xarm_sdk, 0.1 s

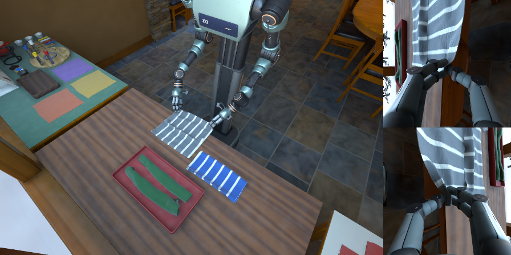R 349 -102 804, 59 44 -67, 75 0 66, 0, tips 0 -6 142, 12 7 144, -12 8 145. L 321 151 808, 66 -36 -66, -71 0 -71, 0, tips 0 5 143, 12 -6 145, -12 -4 145. Base. Camera 976 508 1724, -49 -38 -78, -62 79 0
right.set_servo_cartesian([349.3, -101.7, 804.4, 135.5, -19.2, 108.2])
right.set_gripper_position(0)
right.move_thumb(0.0, -5.5, 142.5)
right.move_index(11.5, 6.8, 144.4)
right.move_middle(-11.5, 8.4, 145.3)
left.set_servo_cartesian([321.3, 151.3, 807.7, -133.2, -14.6, -105.0])
left.set_gripper_position(0)
left.move_thumb(0.0, 4.7, 142.8)
left.move_index(11.5, -6.2, 144.8)
left.move_middle(-11.5, -4.3, 144.6)
base.move(0.0, 0.0, 0.0)

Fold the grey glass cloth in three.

right.set_servo_cartesian([348.8, -101.6, 804.6, 134.9, -19.1, 108.4])
right.move_thumb(0.0, -3.0, 141.3)
right.move_index(11.5, 4.0, 143.4)
right.move_middle(-11.5, 3.6, 143.3)
left.set_servo_cartesian([317.5, 151.6, 808.2, -133.1, -14.6, -105.0])
left.move_thumb(0.0, -9.2, 134.7)
left.move_index(11.5, 6.1, 139.1)
left.move_middle(-11.5, 7.4, 138.6)
